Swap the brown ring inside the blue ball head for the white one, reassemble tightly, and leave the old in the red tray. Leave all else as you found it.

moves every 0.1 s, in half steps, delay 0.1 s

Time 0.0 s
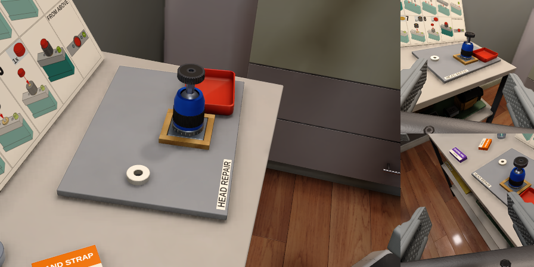C540 R578569441446550432421498562094e647542553 L565596335439507579579502561094e681582305

hold
B505500500
B517500500
B532500500
B546500500
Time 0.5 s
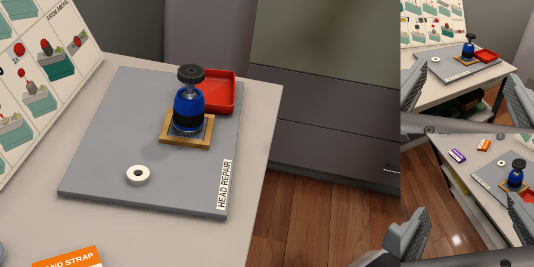C540 R575569442445549432421498562094e644542553 L562595335439506579579502561094e678582305

B554500500
B556500500
B552500500
B543500500
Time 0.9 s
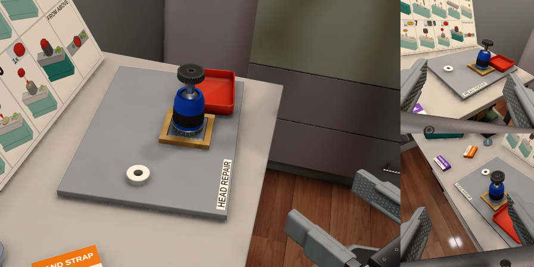C540 R550570445446550432421499562094e623542556 L537596339439507579579502561094e657582308

B530500500
B514500500
hold
hold
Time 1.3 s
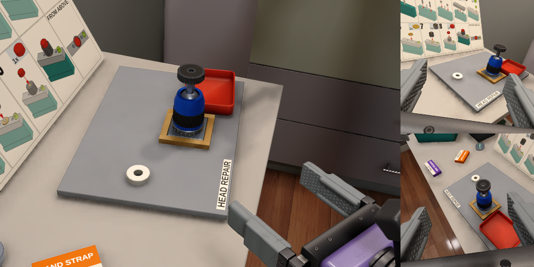C540 R539570447446550432421499562094e610542559 L526596341439507579579501561094e643582310

hold
hold
hold
hold
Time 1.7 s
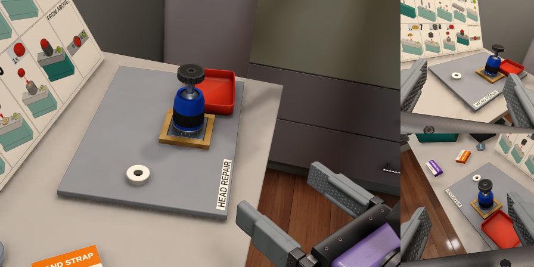C540 R541569447446550432421498562094e610542558 L528596341439507579579502561094e644582310

hold
hold
hold
hold
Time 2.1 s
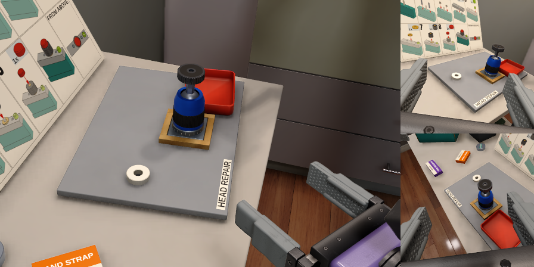C540 R541569447446550432421498562094e610542558 L528596341439507579579502561094e644582310

R499500508 L498500506491500507500
R503500516 L497502510481502517500
R508500533 L495502522460506533500
R509500547 L490504533441510550500
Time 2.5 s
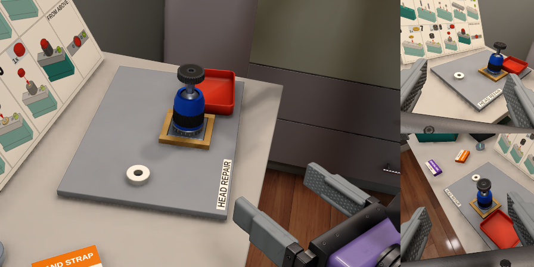C540 R541569448446550432421498562094e611543559 L527596341439509579579510560094e644583311

R508500557 L487506545422516565500
R508500559 L485508551411520576500
R507500547 L485510551404526582500e480530497
R506500532 L485510551402532584500
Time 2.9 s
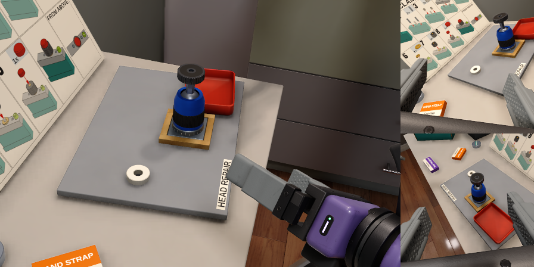C540 R543569458446550432421499562094e618551564 L525597349441522578569563535094e642585310

L485510551402538582500
R500500506 L483508553405544580500
L483508553407548578500
L483508553407554578500
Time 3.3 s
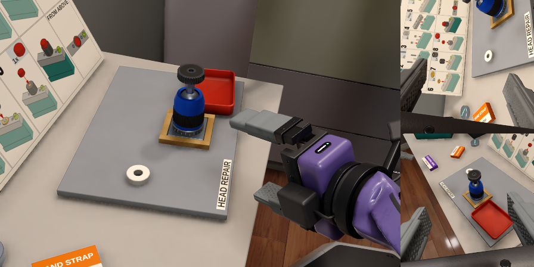C540 R543569461446550432421499562094e621555566 L522599358444537574530592476094e637589309

L485508553409558576500
L487508551409562574500
L487508551411566570500
L485508551413572569500
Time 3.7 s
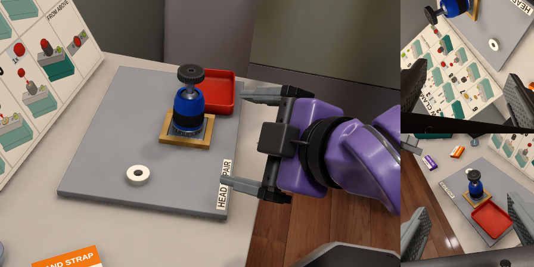C540 R543569461446550432421499562094e621555566 L520600367448552568474566430094e628589305

L485508551415576567500
L485508551418580565500
L487506551420584561500
L487506551420588559500
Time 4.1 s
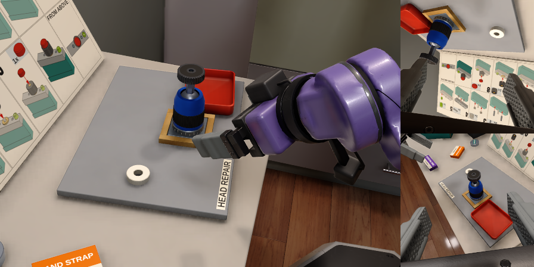C540 R543569461446550432421498562094e621555566 L517602376454566560426509434094e615585303

L485506551422594555500
L485508551427596551500
L487506551429600547500
L487506549431604546500
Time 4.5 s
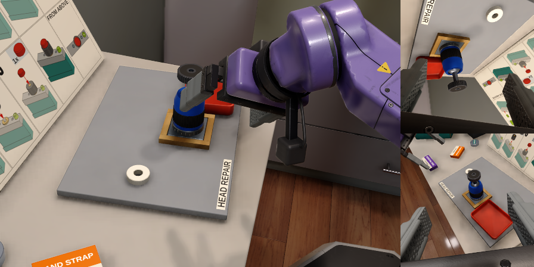C540 R543569461446550432421498562094e621555566 L514603385462578550408462490094e599577302

L487506549435608542500
L487506549437610540500
L487504551442612536500
L487504551442616532500
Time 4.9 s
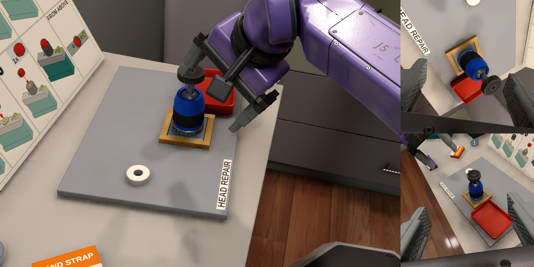C540 R543569461446550432421498562094e621555566 L512604393471587539437451560094e583567307

L487504549446618527500
L487504549448620523500
L487504549453622519500e424468565
L487504551455624515500e425476569
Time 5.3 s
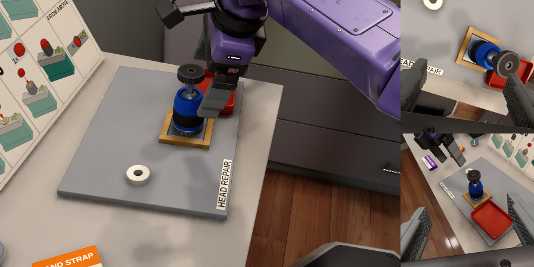C540 R543569461446550432421498562094e621555566 L510605402480594527501473596094e569558316

L487504551459626511500e429484574
L487504549461626508500e435488576
L487502549466628504500e439494578
L487502549468626498500e443498580
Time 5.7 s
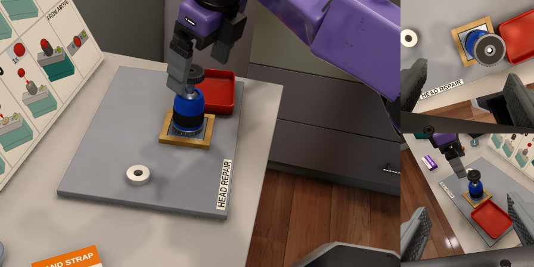C540 R543569461446550432421498562094e621555566 L507605410490598514569497572094e556555328

L489504545474618496500
L489508539478602493500
L492512528486576493500
L495514518492550495500
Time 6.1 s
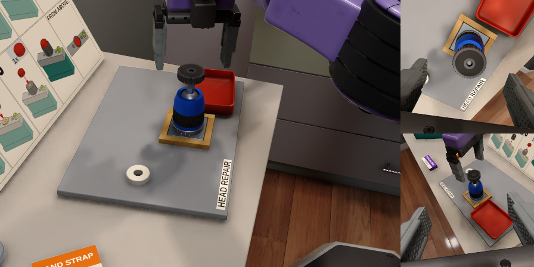C540 R543569461446550432421499562094e621555566 L505606418498600502599501513094e547555342

L499516508496526498500
L500516504
L500514500
hold
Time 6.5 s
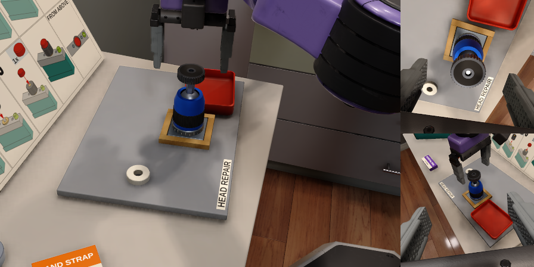C540 R543569461446550432421498562094e621555566 L505609420500600500600500496094e545556346

L500504500
hold
hold
L502508500500498500500
L502516500500494500495
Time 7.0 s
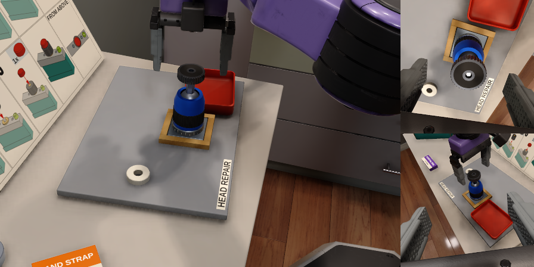C540 R543569461446550432421499562094e621555566 L505610420500600500600500497094e545557346

L502534500500490500500
L500548498500486500489e496524496
L500562498500484500500e494534496
L500570498500484500491
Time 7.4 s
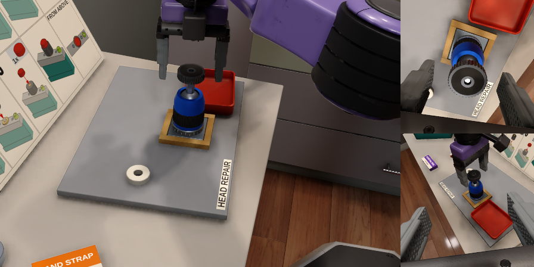C540 R543569461446550432421499562094e621555566 L505615420500600500600500502078e544558346

L502570500500488500500
L502564500500490500496
L502548502
L500534500502496500500
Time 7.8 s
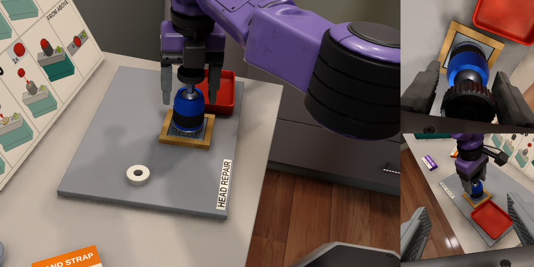C540 R543569461446550432421499562094e621555566 L505626420500600500600500510065e543564345

L500518500
L500508500500498502500
hold
L500498500500500500460
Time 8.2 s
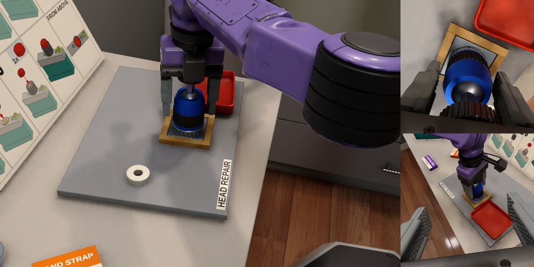C540 R543569461446550432421499562094e621555566 L505631420500600500599500512065e543566345

L500500500500500500460
L500500500500500500460
L500500500500500500490
L500500500500500500490
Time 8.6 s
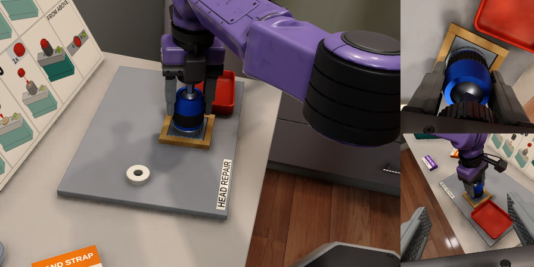C540 R543569461446550432421499562094e621555566 L505631420500600500599500512052e543566345

L500504500500496498490
L500508500500492498500
L500510500500484498500
L500510498500480498500
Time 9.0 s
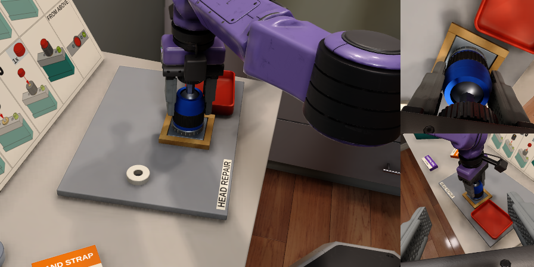C540 R543569461446550432421498562094e621555566 L505631420499600500599501514052e543566345

L500510498500482498500
hold
hold
hold
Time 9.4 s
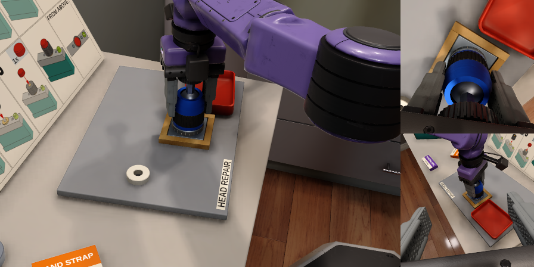C540 R544569461446550432421498562094e621555566 L505631420499600500598501522052e543565346

L500510500500478498500
L500510500500456498500e500496502
L500510500500428498500e500492504
L500510500500408498500e502486502
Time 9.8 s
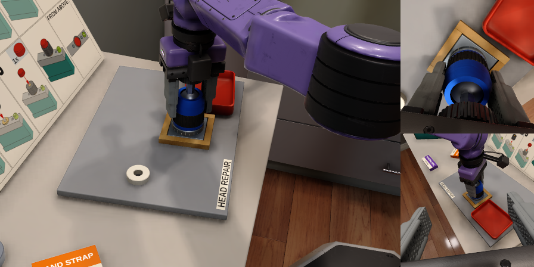C540 R544569461446550432421498562094e621555566 L505631420500600500594501535052e543564346

L500508500500388500500e502480504
L500506500502376500500
L500504500502370500500
L500502500502368500500
